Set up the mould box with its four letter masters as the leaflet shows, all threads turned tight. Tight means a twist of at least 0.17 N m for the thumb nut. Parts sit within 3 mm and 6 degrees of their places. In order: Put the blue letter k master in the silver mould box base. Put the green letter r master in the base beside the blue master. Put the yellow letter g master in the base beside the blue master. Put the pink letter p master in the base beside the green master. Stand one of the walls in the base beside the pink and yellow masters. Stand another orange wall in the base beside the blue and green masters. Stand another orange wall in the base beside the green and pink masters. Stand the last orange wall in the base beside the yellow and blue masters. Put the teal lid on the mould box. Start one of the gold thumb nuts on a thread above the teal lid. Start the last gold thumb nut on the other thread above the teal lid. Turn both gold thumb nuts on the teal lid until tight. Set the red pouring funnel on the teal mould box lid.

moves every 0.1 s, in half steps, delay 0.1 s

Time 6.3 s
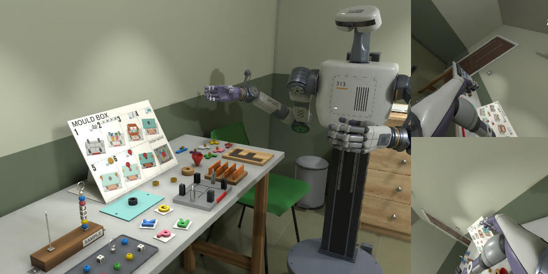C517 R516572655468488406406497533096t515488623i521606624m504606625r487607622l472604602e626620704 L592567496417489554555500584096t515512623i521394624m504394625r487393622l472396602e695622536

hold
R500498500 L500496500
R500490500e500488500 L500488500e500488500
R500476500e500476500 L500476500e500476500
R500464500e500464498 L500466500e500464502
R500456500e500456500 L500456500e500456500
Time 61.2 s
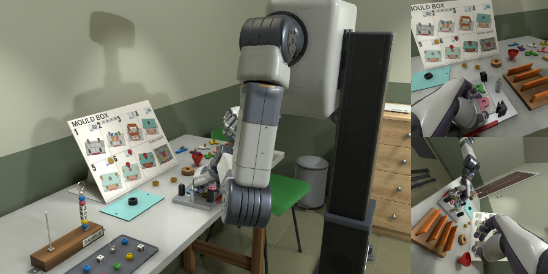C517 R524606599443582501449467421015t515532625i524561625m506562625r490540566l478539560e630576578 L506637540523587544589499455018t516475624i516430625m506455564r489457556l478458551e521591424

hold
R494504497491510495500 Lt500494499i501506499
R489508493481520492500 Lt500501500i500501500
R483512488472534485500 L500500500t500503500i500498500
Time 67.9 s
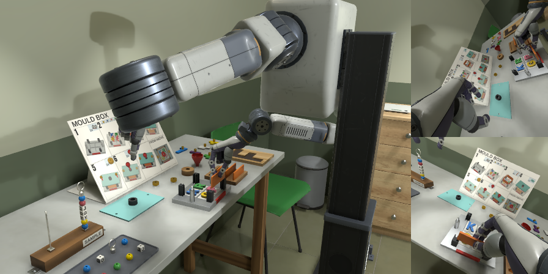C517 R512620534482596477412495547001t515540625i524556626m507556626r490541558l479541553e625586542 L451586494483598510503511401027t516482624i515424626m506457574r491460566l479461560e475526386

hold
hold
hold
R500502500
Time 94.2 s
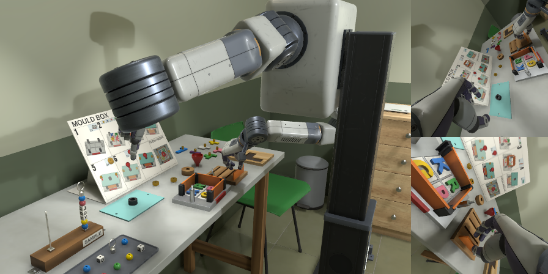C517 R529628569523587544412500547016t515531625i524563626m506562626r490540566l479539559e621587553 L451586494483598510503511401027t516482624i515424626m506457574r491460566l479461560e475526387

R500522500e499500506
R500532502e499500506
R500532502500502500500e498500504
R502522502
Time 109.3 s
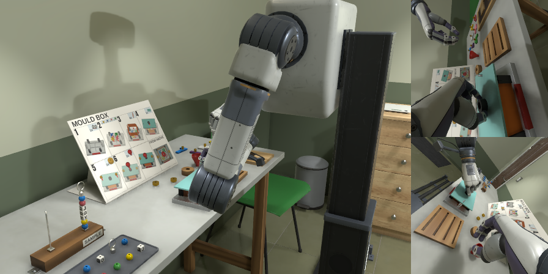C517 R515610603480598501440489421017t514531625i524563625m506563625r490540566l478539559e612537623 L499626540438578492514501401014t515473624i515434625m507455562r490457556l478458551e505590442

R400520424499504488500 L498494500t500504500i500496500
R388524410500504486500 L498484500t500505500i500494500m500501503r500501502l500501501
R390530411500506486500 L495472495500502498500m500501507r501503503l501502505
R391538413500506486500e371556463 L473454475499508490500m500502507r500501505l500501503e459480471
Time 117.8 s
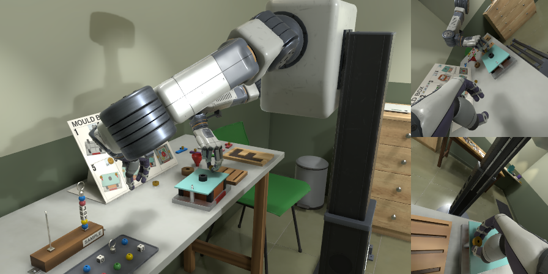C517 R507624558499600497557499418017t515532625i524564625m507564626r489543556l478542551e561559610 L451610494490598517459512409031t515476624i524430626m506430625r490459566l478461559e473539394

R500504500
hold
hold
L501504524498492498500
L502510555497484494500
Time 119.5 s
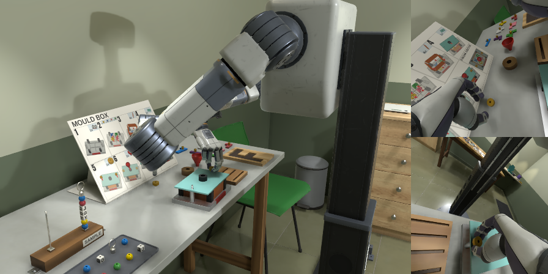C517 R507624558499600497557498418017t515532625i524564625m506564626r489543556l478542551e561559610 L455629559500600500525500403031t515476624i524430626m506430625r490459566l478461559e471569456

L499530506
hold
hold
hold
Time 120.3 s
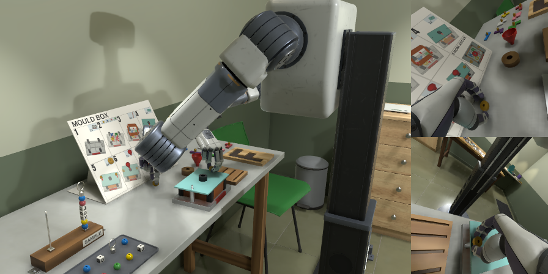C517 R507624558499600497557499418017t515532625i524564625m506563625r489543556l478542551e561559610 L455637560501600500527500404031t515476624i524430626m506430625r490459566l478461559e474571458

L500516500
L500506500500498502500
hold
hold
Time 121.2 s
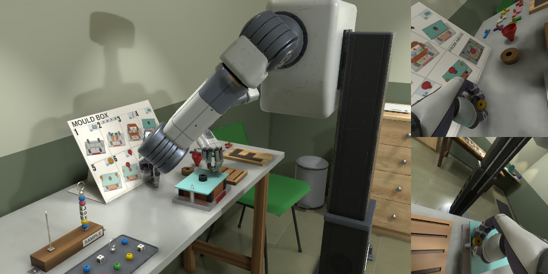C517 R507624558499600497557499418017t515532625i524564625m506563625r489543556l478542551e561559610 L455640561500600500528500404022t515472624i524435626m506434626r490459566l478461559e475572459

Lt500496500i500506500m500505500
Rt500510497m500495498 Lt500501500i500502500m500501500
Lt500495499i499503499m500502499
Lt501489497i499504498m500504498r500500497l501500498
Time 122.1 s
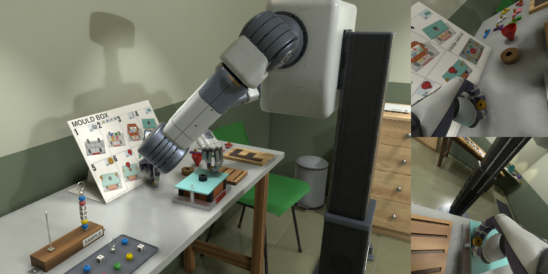C517 R507624558499600497557498418017t515532624i524564625m505563625r489543556l478542551e561559610 L455640561500600500528500404016t515470624i524439626m506438625r490459562l479460556e475572459

L516434482500484500500
L537420462500470500500r500499497l500500498
L555424442500452498500
L571440426498438498500r500499498l500499498
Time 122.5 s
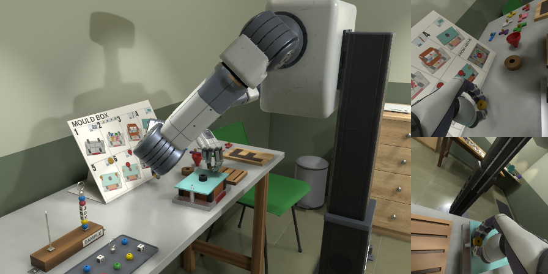C517 R507624558499600497557498418016t515532624i524564625m505564625r489543556l478542551e561559610 L458629557500600500537500407016t515470624i524439626m506438625r490459559l479460554e474572452

Ri499495499 L573456422498432500500
L573468422498430500500r499499498l500499498
L574478420500430500500
Rt501508498m501496499 L573486422500432500500e573540482
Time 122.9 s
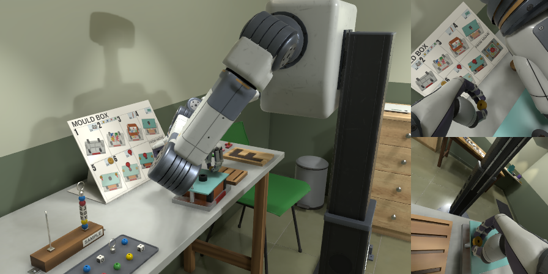C517 R507624558499600497557498418016t515532624i524563625m505564625r489543556l478542551e561559610 L472619542500600500573500432016t515470624i524439626m506438625r490458557l478459552e484580442

L573494424498434500500e574536488
L566500433496440500500e569532496
L555510442496450500500
L539518462498466500500
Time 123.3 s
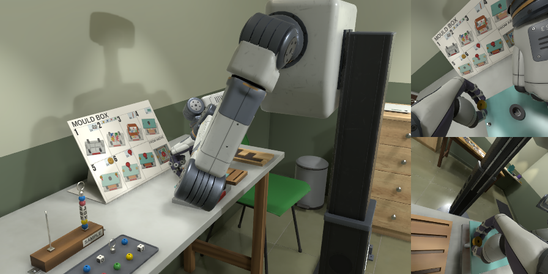C517 R507624558499600497557498418017t515531624i524563625m506564626r489543556l478542551e561559610 L485617527500600501595500470016t515470624i524439626m506438625r490458556l478459551e499587438

L520522480498482500500
L507518495t502487496i498508497r500499500l500499500
hold
hold
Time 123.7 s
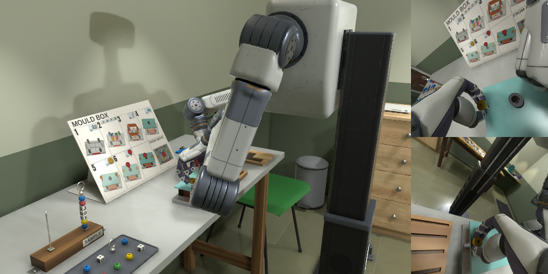C517 R507624558499600497557498418017t515531625i524563625m506564626r489543556l478542551e561559610 L490621522500600500599500486016t515470624i524439626m506438625r490457556l478459551e505590437

hold
L500502502
hold
L498504504498500498500
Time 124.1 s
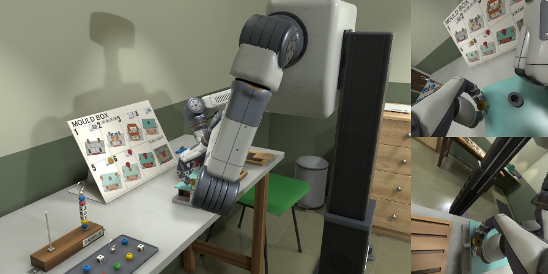C517 R507624558499600497557499418017t515531625i524563625m506564626r489543556l478542551e561559610 L490621522500600500599500486016t515470624i524439626m506438625r490457556l478458551e505590437

L500504502
L500504502
L500504500
L500506500
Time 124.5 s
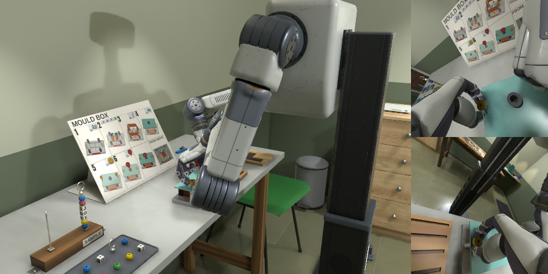C517 R507624558499600497557498418017t515531625i524563625m506564626r489543556l478542551e561559610 L490622522501600499599499486016t515470624i524439626m506438625r490457556l478458551e505590438

L500508500
L500510500
L500508500
L500508498
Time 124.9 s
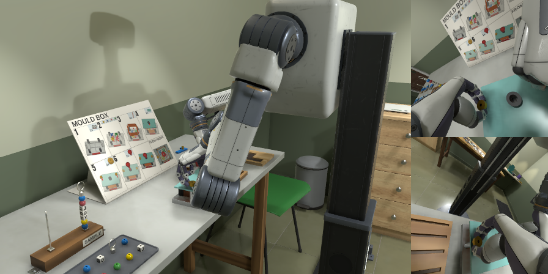C517 R507624558499600497557498418017t515531625i524563625m506564626r489543556l478542551e561559610 L490623523501600499599499486016t515470624i524439626m506438625r490457556l478458551e506590438

hold
L500504500
hold
hold
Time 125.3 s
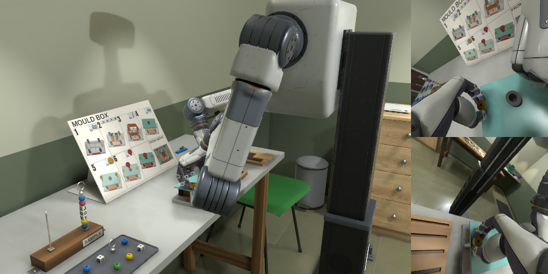C517 R507624558499600497557498418017t515531625i524563625m506564626r489543556l478542551e561559610 L490624522501600499599499486016t516470624i524439625m506439625r490457556l478458551e506590437

R500500498502544498500e533498514 L500500500502546500500e461478457
R500500496504590496500t502510497i499496498 L502500498502590502500t502485496
R502500496504618496500t502511497i499495498m499495498 L502498498502616500500e398430406
R502500498502620498500t502512497m499494498 L502500498502620500500
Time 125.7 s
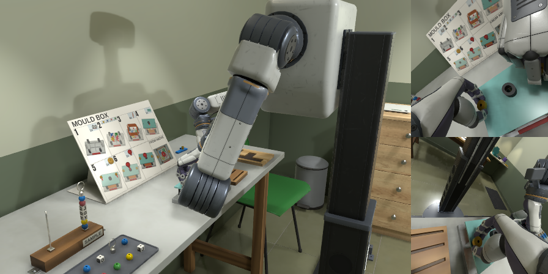C517 R507624558500600500523500403017t515531625i524563625m507563625r489543556l478542551e567559612 L490624522500600499587500451016t516470624i524439625m506439625r490457556l478458551e499586430

R502500498500620500500t502514496i498494498 L500500498502622498500
R500500498498618502500t502515496 L502500498500620498500
R500498498500614502500e590516490 L502500498500614498500e396400490
R500498498500608502500 L502500498500610498500
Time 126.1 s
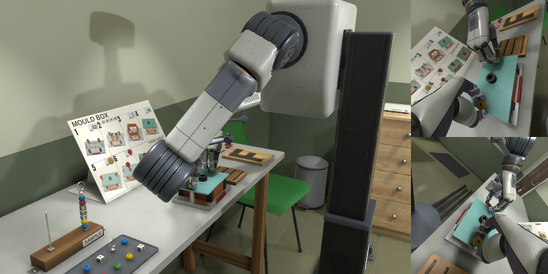C517 R507624558501600500446501416016t515532625i524563625m506563625r489543556l478542551e587559615 L490624522499600499525499403016t516469624i524438626m506438625r490457556l478458551e480570418

R500500498500600502500 L500500498500602496500
R500500498500594502500 L500500498500594496500
R500498498502590502500 L500500498500588498500
R500498498502590500500 L498500498500586500500
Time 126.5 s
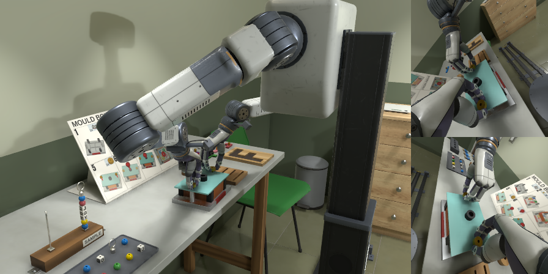C517 R508624557500600499406500467016t515532625i523563625m505563625r489543556l478542551e600566608 L490624522500600500459500409016t516469624i524438626m506438626r490457556l478458551e462552424

R498500500502590500500 L498500498500590500500t500487496i498509497m500508497
R498500500502594500500 L500500498500594498500
R498500500502604500500 L500500500500606498500
R498500500502614500500 L500500500498614500500e492498602
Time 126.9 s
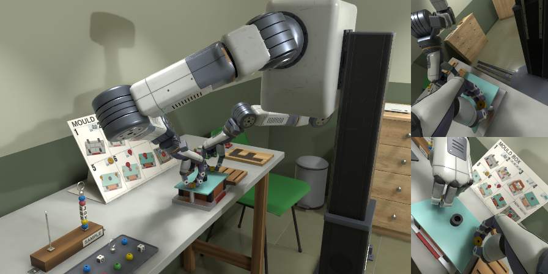C517 R507624557500600499404500528016t515532625i524563625m505563625r489543556l478542551e606580590 L490624522500600500414500449016t516469624i524438626m506438626r490457556l478458551e456546436

R498500500502620498500 L500500500500620500500t500491498i499508498m500506498
R500498500502604498500 L498500500498602500500i499507498
R500498500502564498500 L498498500498562500500t501490497
Rt500512496 Lt501489497
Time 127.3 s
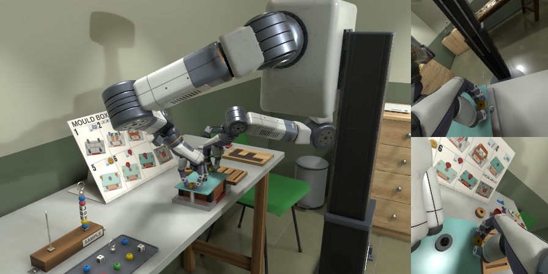C517 R507624557499600499446500584016t516532625i524564625m505563625r489543556l478542551e601592560 L490624522500600500402500519016t515470624i524439626m506438626r490457556l478458551e455546456

Rt500510497i499494498m501495498 Lt501488497i499508498m500507497
Rt500511497 Lt501487496
Rt500511497 Lt501488497i499507498
R500500500500496500500t500505499i500498500m500498500 L498500500502494500500t500495499i499503499m500503499
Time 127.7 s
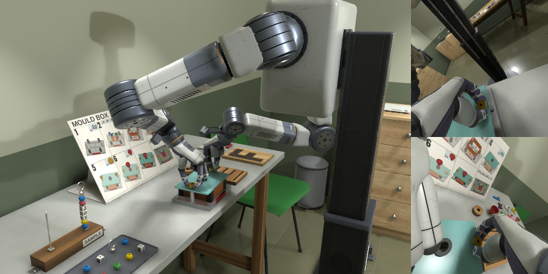C517 R507624557500600500450500587017t516532625i524563625m506563625r489543556l478542551e599593556 L490624522500600499403500524016t515469624i524439626m506438626r490457556l478458551e456546459

R500500500500488500500t500499500i500501500m499501500 L500500500502488500500t500501500i500499500m500499500
R500500500500464500500t500497500i500503500m499503500 L500500500500462500500t500503500i500497500m500497500e496500465
R500500500500436500500t500496500i500505500m499505500e530478586 L500500500500436500500t500505500i500495500m500495500
R500500500500418500500t499494500i500506500m500505500r500498504l501498502 L498500500500416500500t500506500i500493500m500493500r500502503l501502502
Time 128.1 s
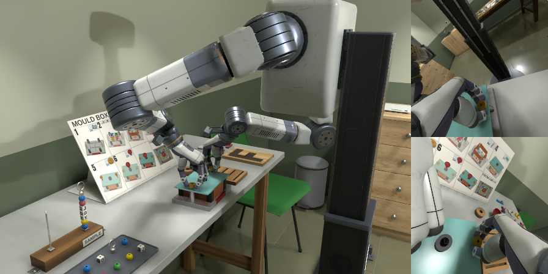C517 R507624557500600500438500578021t516529625i524565625m505565626r489543556l478542551e601592559 L490624522500600500400500508021t515472624i524436626m506436626r490457556l478458551e456546456

R502498500500414500500i500502501m501503500r500499503l500499503 L500500500500414500500t500503500i499495499m500496499r500503504l500501503e499498419
R502498500500438500500t499498499r500498507l501498506 L500500498500438500500i499498499r500502506l501502505
R502500500498470500500i500499500r500500504l500499504 Ll500500504
Rr500500504 L500500500502494500500
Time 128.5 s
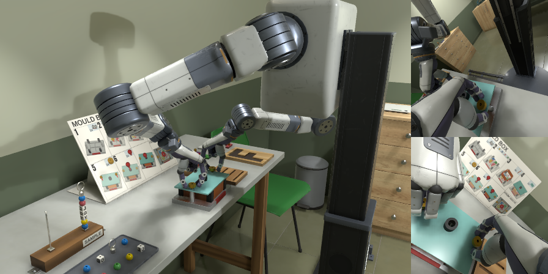C517 R508624557500600501409500541029t515525624i524569626m506569626r490541561l478540555e606586580 L490624522500600499408500461030t515476624i523431625m506431625r490460561l478460555e455546442

R498500500r500500502l500500502 Lr500500502l500500502
Rr500500502 Lr500500502
R500500500500486500500r500500502l501500502 L502500500500488500500r500500502
R500500500500452500500 L502500500500454500500r500500502l501500501
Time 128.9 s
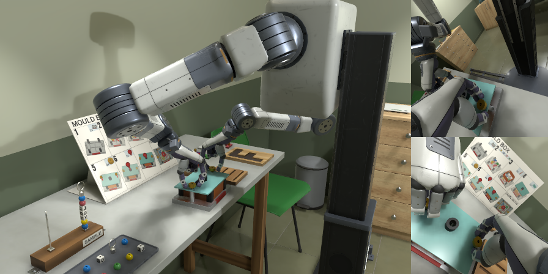C517 R507624557500600500408500539029t515525624i524569625m506569626r490541564l478540558e606585581 L490624522500600500409500460030t515476624i523431625m506431625r490460564l478460558e455546441

R500500502500420500500r500499501 L500500498500420500500r500500502
R500500502500406500500e482420619 L500500498500406500500e521516426
R500500502500404502500r500499501 L504500500500406498500l500501501e550552419
R500500502498404502500 L502500500500406498500e571580422
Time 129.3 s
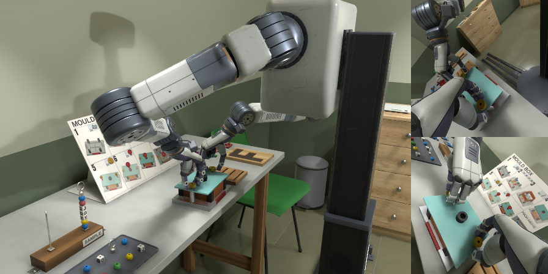C517 R507624557500600500401500489029t515525624i524569625m506569626r490541565l479540559e605576596 L490624522500600500439500420030t515476624i523431625m506431625r490460566l479460559e457546432

R500500502498404500500 L500500498500402500500
R500498502498404500500 L498500500500402502500
R500498502500402500500e431456540 L500500502500400502500
R500500502500398500500 L498502502500396502500
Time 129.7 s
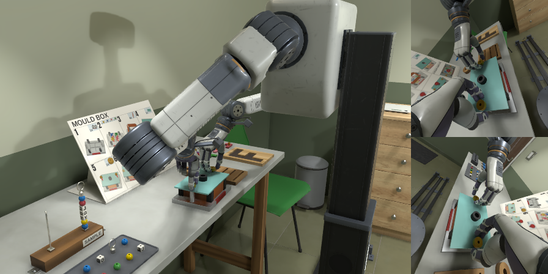C517 R507624557500600500428500431029t515525624i524569625m506569626r490540566l479540559e595561613 L490624522501600500500500400030t515476624i523431625m506431625r490460566l478461559e470561419

R500500500498394500500 L498500500500394502500
R498500500498386500500 L500500500500384502500
R498500498498378498500 L500500500500376502500
R498500498500374498500 L500502500498372500500e621584588
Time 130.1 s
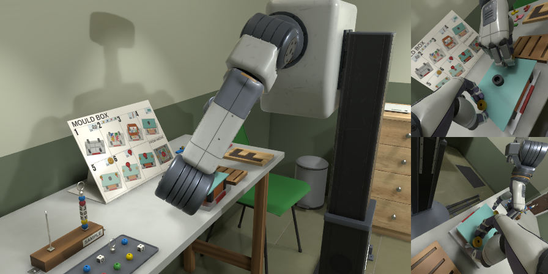C517 R507624557499600500492500400029t515525624i524569625m506569626r490540566l479540559e580558616 L490624522501600501567500426030t515476624i523431625m506431625r490460566l478461559e490578420

R498498500500378498500 L500502500498378500500
R498500500500418498500 L502502500498418500500
R500500500500464498500 L504502498496464502500
hold
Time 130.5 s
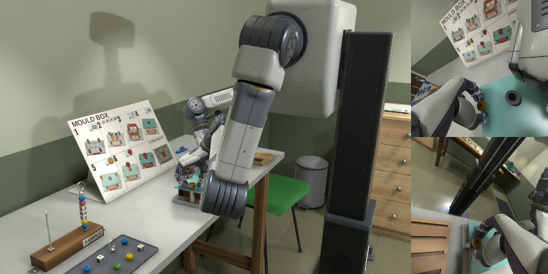C517 R507624557500600499557499418029t515525624i524569625m506569626r490540566l479540559e560558610 L490624522500600501599500485030t515476624i523431625m506431625r490460566l478461559e511591436

hold
hold
R500500500500506500500t500504500i500495500m500494499 L500500502500506500500t500495500i500504500m500504500
R500500500500510500500 L500500502500512498500
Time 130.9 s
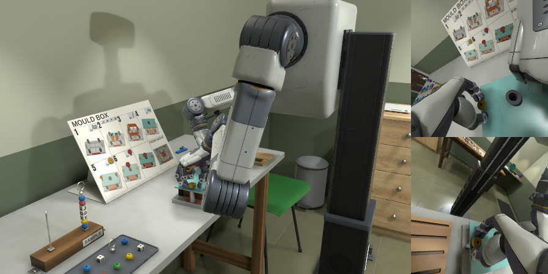C517 R507624557500600500557500418029t515525624i524569625m506569626r490540566l479540559e560558610 L490624522500600500599500485029t515476624i523431625m506431625r490460566l478461559e511591436

R502500500500514500500i500495500m500495500 L500500500500514498500t500495500i500504500m500504500
R502500500500514500500t500503500i500495500m500496500 L500500498500514500500t500496500i500504500m500504500
R502500500500516500500t500499500i500495500m500495500 L500500500500514500500t500496500i500504500m500504500
R500500500500522500500i500495500m500501500 L500500500500522500500t500501500i500499500m500504500e474488481
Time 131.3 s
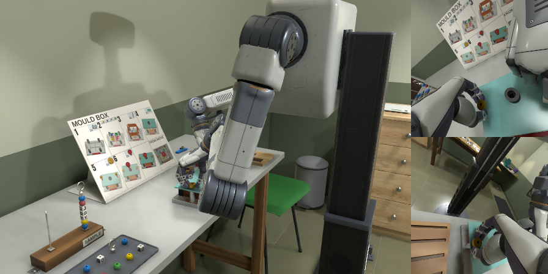C517 R507624557500600500549500413019t514528624i524562626m506563626r490540566l479540559e562558611 L490624522500600500597500476020t515470625i524436625m506436625r490460566l478461559e509591434

R500502500502558500500t501503499i499499499m500499499 L500500500500558500500t500496499i500501500m500501500
R500502502502598500500t502510498i499498499m500497498r500500498l500500499 L500502500500600500500t500490497i500503499m500502499r500500498l501499498
R500502502500624500500t502513497i498494498m500493498r500500497l500500497 L500500500500624500500t500488497i499505499m500503498r500500497e385418416
R502500500500626502500t502514497i499492498m499493498l501500497 L498500498500626498500t500488497m500504498l501499497
